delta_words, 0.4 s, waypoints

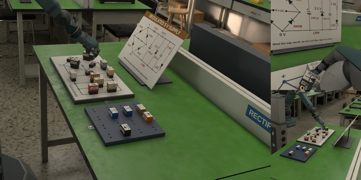R -152 593 1569, 11 89 45, 93 6 -35, 8, tips 15 31 124, 16 62 125, 6 45 63. Base. Camera 664, 4 44 90, 100 -10 0

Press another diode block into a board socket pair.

R down 18 away 1 tipaway 1 close 8t505538481i507462479m500500500
